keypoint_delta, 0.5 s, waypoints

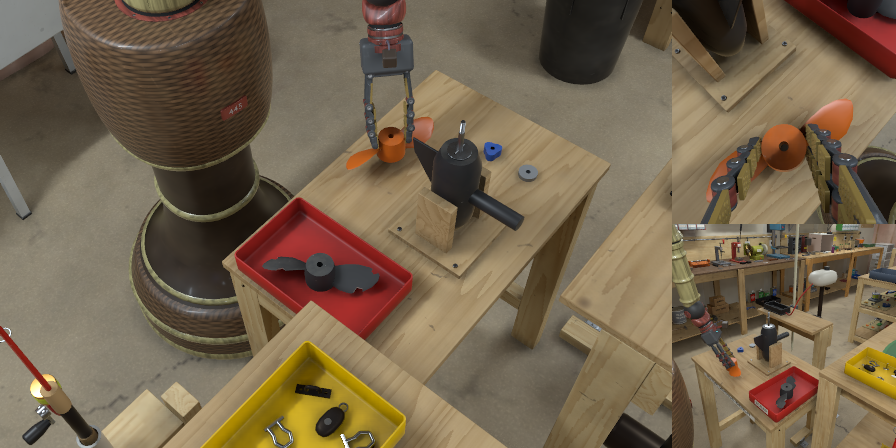R 60 1088 1000, 5 89 -45, -100 0 -9, 50. Camera 1162, -3 81 59, 100 4 0

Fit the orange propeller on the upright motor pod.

R523316438514503527540503496
